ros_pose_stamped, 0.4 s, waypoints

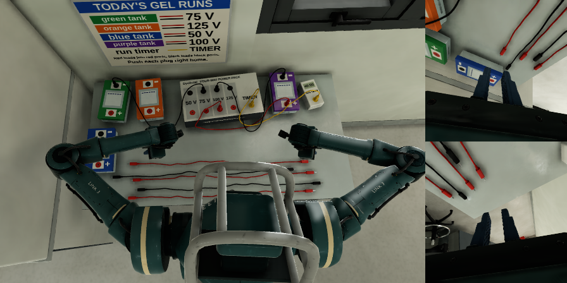R 342 -340 184, 2 -52 -85, 97 -20 15, 21. L 366 297 172, 3 51 -86, -98 -14 -12, 21. Base. Camera 60 59 1193, 30 -1 -95, -3 -100 0
right_pose: {position: {x: 0.3420, y: -0.3397, z: 0.1839}, orientation: {x: 0.759, y: 0.591, z: -0.158, w: 0.222}}
right_gripper: {position: 0.0208}
left_pose: {position: {x: 0.3661, y: 0.2973, z: 0.1717}, orientation: {x: -0.739, y: 0.618, z: 0.158, w: 0.215}}
left_gripper: {position: 0.0208}
base: {forward: 0.0000, left: 0.0000, turn_left: 0.000}

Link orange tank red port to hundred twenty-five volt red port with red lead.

right_pose: {position: {x: 0.3354, y: -0.3375, z: 0.1103}, orientation: {x: 0.672, y: 0.645, z: -0.255, w: 0.259}}
left_pose: {position: {x: 0.3496, y: 0.3627, z: 0.1139}, orientation: {x: -0.665, y: 0.650, z: 0.252, w: 0.267}}
base: {forward: -0.0001, left: 0.0000, turn_left: 0.000}
